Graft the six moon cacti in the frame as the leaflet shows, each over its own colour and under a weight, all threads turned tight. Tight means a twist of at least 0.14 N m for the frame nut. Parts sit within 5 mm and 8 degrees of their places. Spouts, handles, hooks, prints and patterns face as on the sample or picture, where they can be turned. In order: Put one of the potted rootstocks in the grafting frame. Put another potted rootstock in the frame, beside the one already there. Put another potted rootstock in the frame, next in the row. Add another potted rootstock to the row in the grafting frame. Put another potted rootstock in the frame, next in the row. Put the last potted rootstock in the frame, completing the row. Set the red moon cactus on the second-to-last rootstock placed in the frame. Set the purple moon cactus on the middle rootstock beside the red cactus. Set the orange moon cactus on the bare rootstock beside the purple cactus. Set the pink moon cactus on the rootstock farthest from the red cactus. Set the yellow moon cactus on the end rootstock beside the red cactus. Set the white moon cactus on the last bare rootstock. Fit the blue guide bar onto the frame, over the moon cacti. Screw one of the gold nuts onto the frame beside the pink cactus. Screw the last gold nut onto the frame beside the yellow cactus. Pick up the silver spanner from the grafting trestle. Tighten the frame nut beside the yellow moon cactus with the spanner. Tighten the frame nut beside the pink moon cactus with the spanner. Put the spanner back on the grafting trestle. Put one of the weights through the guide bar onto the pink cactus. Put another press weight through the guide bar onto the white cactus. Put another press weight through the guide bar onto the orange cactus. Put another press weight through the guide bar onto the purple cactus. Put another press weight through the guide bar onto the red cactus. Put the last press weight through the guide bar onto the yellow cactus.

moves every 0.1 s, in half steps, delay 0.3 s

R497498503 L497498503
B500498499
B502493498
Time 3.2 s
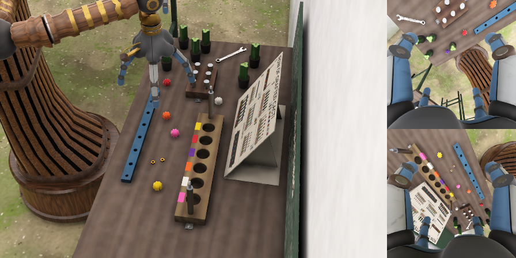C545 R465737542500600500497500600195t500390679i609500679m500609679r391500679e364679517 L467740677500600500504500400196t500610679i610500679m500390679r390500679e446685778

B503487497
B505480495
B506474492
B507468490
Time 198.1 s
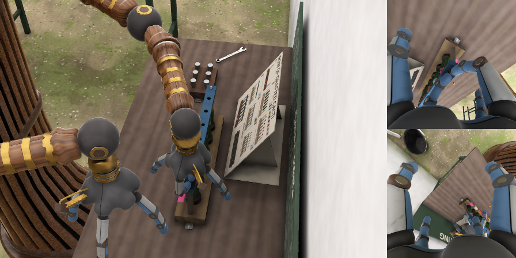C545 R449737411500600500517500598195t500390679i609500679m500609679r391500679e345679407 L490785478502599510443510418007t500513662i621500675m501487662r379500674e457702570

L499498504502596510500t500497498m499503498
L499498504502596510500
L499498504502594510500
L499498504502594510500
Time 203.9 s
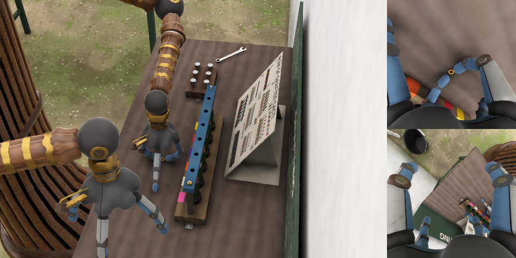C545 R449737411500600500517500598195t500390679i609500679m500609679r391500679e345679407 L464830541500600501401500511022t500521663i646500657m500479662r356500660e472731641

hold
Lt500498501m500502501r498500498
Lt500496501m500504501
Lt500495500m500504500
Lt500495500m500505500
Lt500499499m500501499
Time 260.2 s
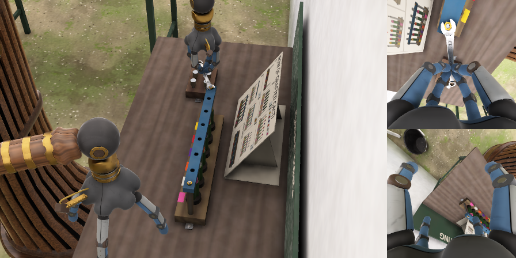C545 R449737411500600500517500598195t500390679i609500679m500609679r391500679e345679407 L504781613501600498442499418006t500512678i514498678m502487677r487503677e455702706

L523498502499528499500
L523498502499528499500
L524498501500528497500
L524498498501530499500
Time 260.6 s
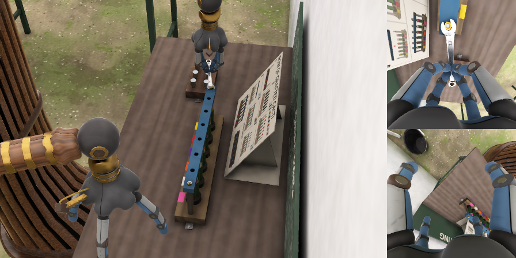C545 R449737411500600500517500598195t500390679i609500679m500609679r391500679e345679407 L509781613500600499425499433006t500512678i514498678m502487677r487503677e457700705

L523498497500530500500
L523498497499528499500
L522498494499528499500e512504481
L522498494499528499500e515508476
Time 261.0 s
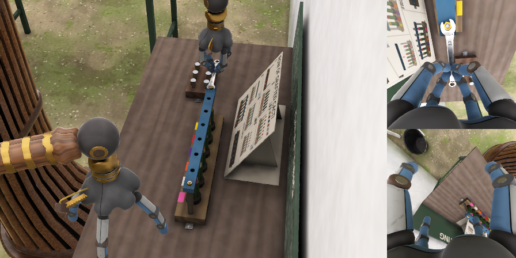C545 R449737411500600500517500598195t500390679i609500679m500609679r391500679e345679407 L515781613499600499411499454006t500512678i514498678m502487677r487503677e460698701

L522498491499528499500
L521498490499530499500
L520498488499528499500
L520498488500526497500
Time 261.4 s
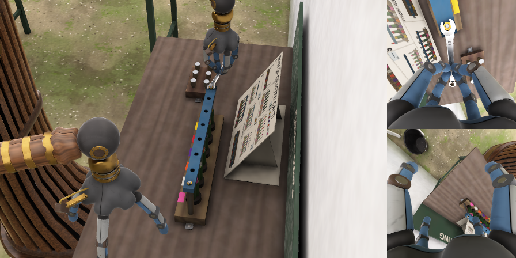C545 R449736411500600500517500598195t500390679i609500679m500609679r391500679e345679407 L520781611499600498404499472006t500513678i514498678m502487677r487503677e461699699

L514498491500520497500
L508498494499514499500
hold
L501498499
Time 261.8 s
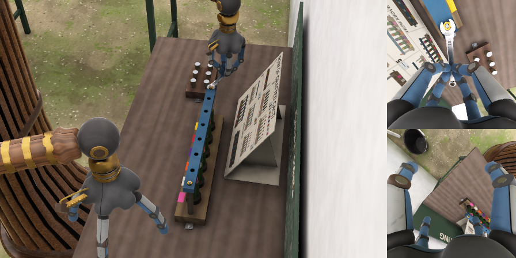C545 R449737411500600500517500598195t500390679i609500679m500609679r391500679e345679407 L525781609499600499400499494006t500512678i514498678m502487677r487503677e464698694

hold
hold
L503498497500506500500
L507498493500514500500
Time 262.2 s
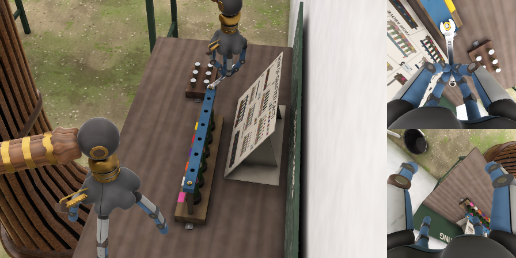C545 R449737411500600500517500598195t500390679i609500679m500609679r391500679e345679407 L525781608499600499400499497006t500512678i514498678m502487677r487503677e465698693

L512498487499522499500
L515498484499526499500
L514496485499524499500
L510496487499516499500
